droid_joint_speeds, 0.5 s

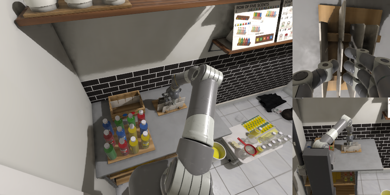R joints 35 70 22 73 -40 42 -21, 699 -237 102, 12 1 -99, 99 10 12, 9, tips 0 -17 176, 30 15 178, 0 15 178, -30 15 178. Torso joints 962. Base. Camera 16 139 1028, 63 -15 -76, -23 -97 0

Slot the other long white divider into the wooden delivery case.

[0.00, 0.00, 0.00, 0.00, 0.00, 0.00, 0.00, 1.00, 0.000, 0.012, 0.000, 0.000, -0.015, 0.000, 0.000, -0.015, 0.000, 0.000, -0.015, 0.000, 0.000, 0.000, 0.000, 0.000]
